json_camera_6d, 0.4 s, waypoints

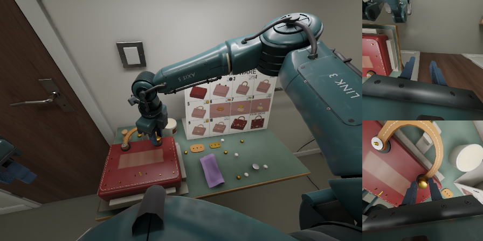R -89 65 469, 0 73 68, 37 -63 68, 30. L -393 138 305, -1 73 69, -100 1 -2, 39. Base. Head -10 43. Camera 482, 0 -73 -68
{"right": {"position": [-0.089, 0.065, 0.469], "rotation": [-0.930, -0.249, 0.270, 0.367, -0.633, 0.682], "gripper": 0.030}, "left": {"position": [-0.393, 0.138, 0.305], "rotation": [0.018, 0.686, -0.728, -1.000, 0.007, -0.017], "gripper": 0.039}, "base": [0.000, 0.000, 0.000], "head": [-0.176, 0.751]}

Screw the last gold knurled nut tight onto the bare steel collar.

{"right": {"position": [-0.089, 0.063, 0.467], "rotation": [-0.980, 0.139, -0.146, -0.201, -0.667, 0.718], "gripper": 0.030}, "left": {"position": [-0.393, 0.138, 0.305], "rotation": [0.018, 0.686, -0.727, -1.000, 0.007, -0.017], "gripper": 0.039}, "base": [0.000, 0.000, 0.000], "head": [-0.176, 0.750]}
